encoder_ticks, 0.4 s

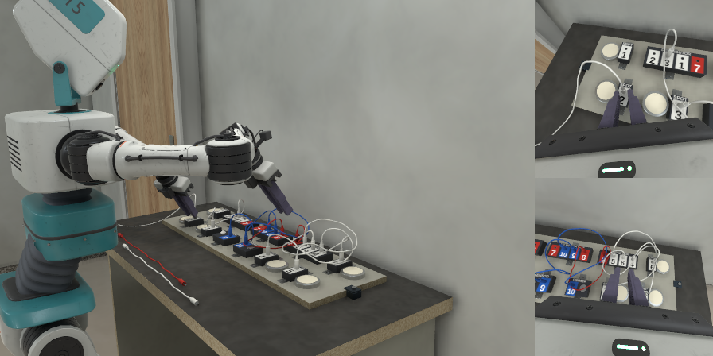R joints 92 55 -90 116 60 -75 65, 555 -234 180, 58 -1 -82, 0 -100 2, 18. L joints 92 51 -113 120 44 -77 104, 508 268 68, 53 22 -82, 38 -92 -1, 19. Torso joints 355. Base. Camera -234 -1322 554, 55 81 -21, 82 -56 -3
3095,2675,1021,3373,2726,1192,2790,18,3099,2628,763,3418,2551,1175,3226,19,355,0,0,2048

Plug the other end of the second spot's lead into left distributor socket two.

3094,2676,1020,3373,2725,1193,2791,18,3213,2644,795,3474,2759,1099,3075,19,356,0,0,2048
